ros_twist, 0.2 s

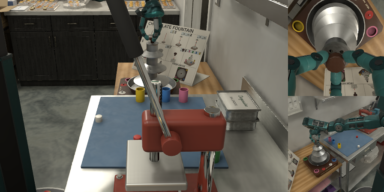R 404 478 1082, 0 0 -100, -65 76 0, 26, tips 0 -22 152, 18 10 152, -18 10 152. Base. Camera 916 -831 1458, -35 83 -43, 92 39 0

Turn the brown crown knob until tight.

twist: {linear: {x: 0.000, y: 0.000, z: 0.000}, angular: {x: 0.00, y: 0.00, z: 0.11}}
gripper: {position: 0.027}
thumb: {thumb_x: 0.000, thumb_y: -0.022, thumb_z: 0.007}
index: {index_x: 0.032, index_y: 0.018, index_z: 0.011}
middle: {middle_x: -0.032, middle_y: 0.019, middle_z: 0.011}
cmd_vel: {linear: {x: 0.000, y: 0.000}, angular: {z: 0.00}}
